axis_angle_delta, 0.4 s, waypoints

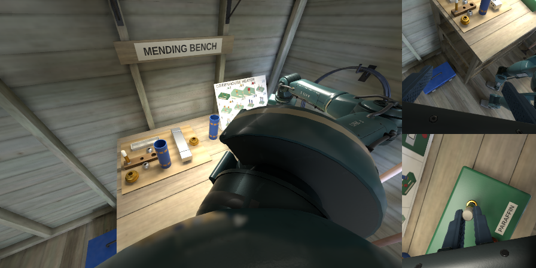R 68 -786 181, 0 -31 -95, -100 1 0, 15. L 377 246 345, 16 -67 -73, -98 -20 -2, 110. Base. Head -57 41. Camera 75 -71 579, 41 -63 -66, -84 -54 0

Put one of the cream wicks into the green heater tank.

right position: -0.1 0.0 -3.1; rotation: 0.41 0.59 -0.70 0.1; gripper: 0.9
left position: 0.0 0.0 0.0
